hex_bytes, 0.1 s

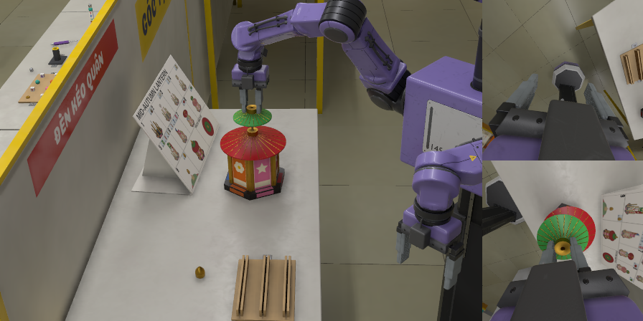R -16 955 1769, 0 100 -1, -98 0 22, 30. L 305 912 1027, 0 100 0, -69 0 73, 94. Base. Camera 1239, -3 54 84, 100 5 0

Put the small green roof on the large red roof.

7BE80E8578018077ECBB2800800800800800800000800800800
